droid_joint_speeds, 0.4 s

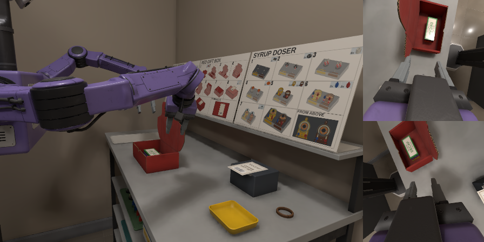R joints 92 54 97 81 -31 -99 -17, 575 -223 1058, 2 54 -84, 97 -22 -12, 40. L joints 138 32 30 84 5 -73 -55, 568 177 1073, 2 -49 -87, -100 -5 1, 64. Torso joints 752. Base. Camera 313 -921 1225, 37 91 -18, 93 -37 2

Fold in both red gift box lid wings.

[-0.03, -0.45, 0.09, -0.60, 0.09, -0.28, -0.52, 0.58, -0.36, -0.15, 0.15, -0.53, 0.21, -0.21, -0.08, 0.31, 0.001, 0.000, 0.000, 0.000]
